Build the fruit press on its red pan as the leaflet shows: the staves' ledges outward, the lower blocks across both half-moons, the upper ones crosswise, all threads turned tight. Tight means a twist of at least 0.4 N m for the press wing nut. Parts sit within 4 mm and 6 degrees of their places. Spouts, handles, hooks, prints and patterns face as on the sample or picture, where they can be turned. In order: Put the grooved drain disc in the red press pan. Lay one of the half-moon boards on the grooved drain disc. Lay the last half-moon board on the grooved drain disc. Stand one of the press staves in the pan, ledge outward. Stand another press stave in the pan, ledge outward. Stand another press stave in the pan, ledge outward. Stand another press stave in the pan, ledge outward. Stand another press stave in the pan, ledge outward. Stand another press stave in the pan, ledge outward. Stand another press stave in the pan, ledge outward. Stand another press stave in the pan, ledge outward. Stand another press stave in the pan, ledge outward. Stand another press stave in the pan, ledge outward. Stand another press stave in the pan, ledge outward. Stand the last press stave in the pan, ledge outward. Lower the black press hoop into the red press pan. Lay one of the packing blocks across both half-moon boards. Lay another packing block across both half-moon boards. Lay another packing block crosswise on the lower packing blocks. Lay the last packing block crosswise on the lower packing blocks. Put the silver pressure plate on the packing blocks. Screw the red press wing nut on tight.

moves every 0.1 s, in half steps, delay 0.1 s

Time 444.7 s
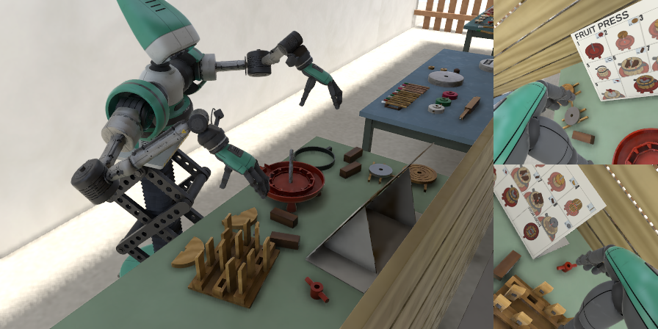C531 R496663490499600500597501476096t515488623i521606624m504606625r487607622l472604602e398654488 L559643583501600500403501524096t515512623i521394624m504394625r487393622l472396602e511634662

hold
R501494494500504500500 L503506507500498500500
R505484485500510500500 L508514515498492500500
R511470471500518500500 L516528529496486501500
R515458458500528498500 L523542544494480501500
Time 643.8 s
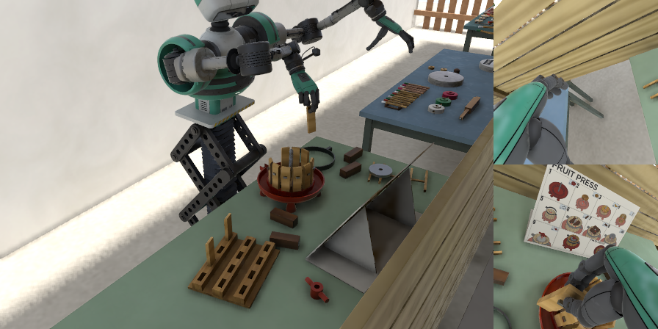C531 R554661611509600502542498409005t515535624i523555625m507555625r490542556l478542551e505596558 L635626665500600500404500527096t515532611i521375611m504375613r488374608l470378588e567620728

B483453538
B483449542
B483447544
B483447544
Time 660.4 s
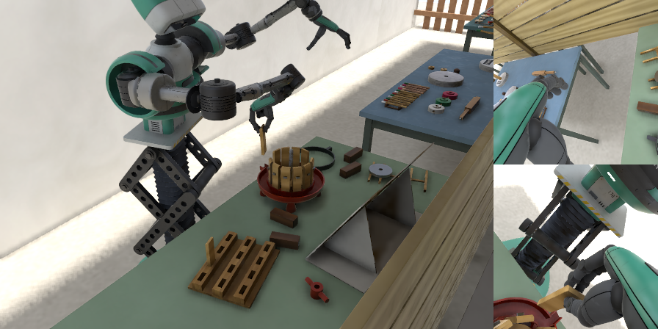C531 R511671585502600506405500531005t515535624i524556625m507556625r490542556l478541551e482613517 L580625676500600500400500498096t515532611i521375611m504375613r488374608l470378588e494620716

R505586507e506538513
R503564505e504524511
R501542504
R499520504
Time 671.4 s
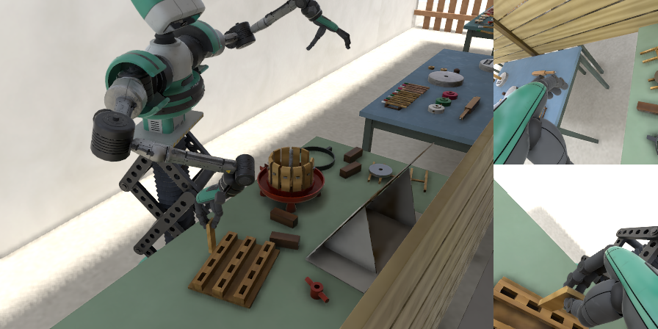C531 R472688489497600500412497547005t514535624i525554625m505556624r491541557l479541553e420614478 L580625675500600500400500498096t515532611i521375611m504375613r488374608l470378588e494620716

R569462572500552502500e542488503
R574468579500556502500e544494505
R574470579500558502500e542494505
R574472579500558500500i495485494r500501500e538492506 Le500502500
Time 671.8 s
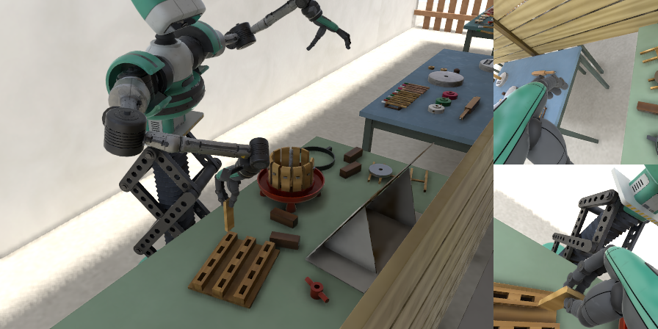C531 R487681505496600500436497576005t514535624i525554625m505556624r490542556l478542551e429612479 L580625675500600500400500498096t515532611i521375611m504375613r488374608l470378588e494620715

R574474579498558500500
R576468581500558500500
R572474581500558500500
R574472579500558500500e533490509
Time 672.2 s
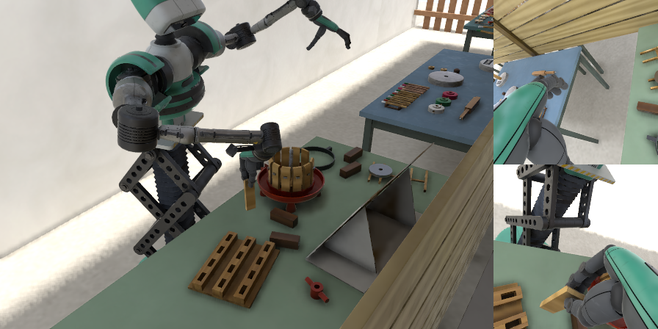C531 R502675521495600501472498596005t514535624i522555626m505556624r490543556l478542551e436611480 L580625675500600500400500498096t515532611i521375611m504375613r488374608l470378588e495620715

R576470579500558500500e535482512
R574470581500558500500
R574470581500558500500
R574472581500558500500
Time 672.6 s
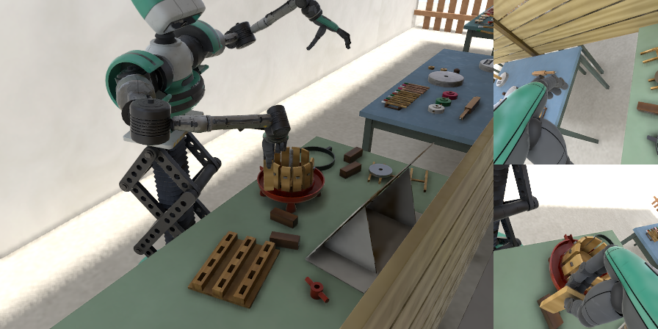C531 R517669537494600502512499599005t514535624i522555626m505556624r490543556l478542551e444608483 L580625675500600500400500498096t515532611i521375611m504375613r488374608l470378588e494620716

R574472579500558500500e543474521
R574472579500558500500e546466526
R572472579502558500500e547460532
R568476578502558500500e548454538
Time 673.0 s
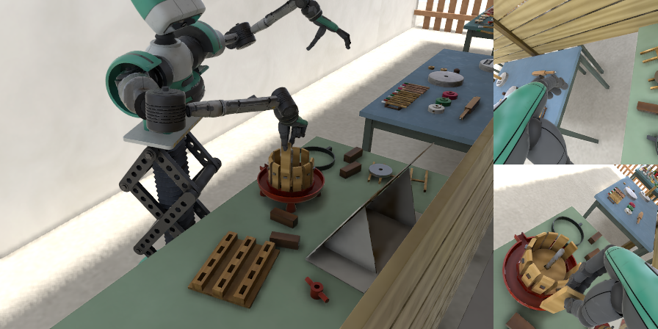C531 R532663553493600504551500586005t514535624i522555626m505556624r490543556l478542551e454602489 L580625675500600500400500498096t515532611i521375611m504375613r488374608l470378588e494620715

R565482571500558498500e549446547
R562492567500558498500i498484493m500491496e550444555
R565496571500558500500e555438572
R570500578502556500500e564436593
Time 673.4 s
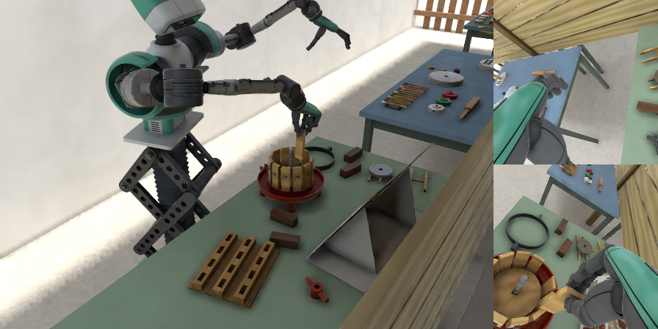C531 R546661568494600507581500559005t514535624i522555626m505556625r490543556l478542551e465590500 L580625675500600500400500498096t515532611i521375611m504375613r488374608l470378588e495620715

R567516576500552500500
R556536564500546498500e556474594
R540570543500534498500e548514567
R526596527500524498500e545556538
